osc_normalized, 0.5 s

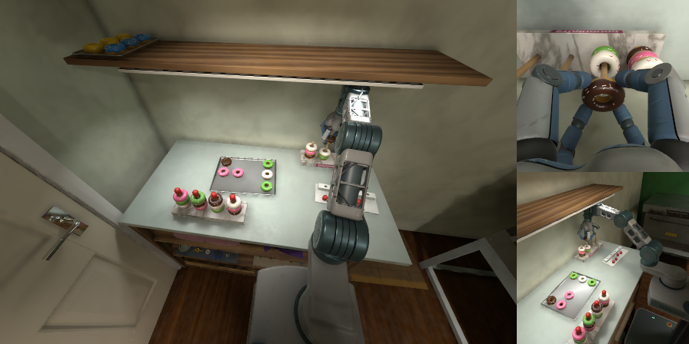R 766 -91 166, 17 -2 -99, 70 71 10, 49, tips 0 -33 157, 36 0 157, 0 34 157, -35 0 157. Base. Camera 18 174 707, 66 9 -75, 14 -99 0

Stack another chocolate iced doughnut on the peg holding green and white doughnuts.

[0.005, 0.007, -0.332, 0.011, 0.032, -0.013, 0.58, 0.000, 0.000, 0.000, 0.000, 0.000, 0.000, 0.000, 0.000, 0.000, 0.000, 0.000, 0.000, 0.000, 0.000, 0.000]
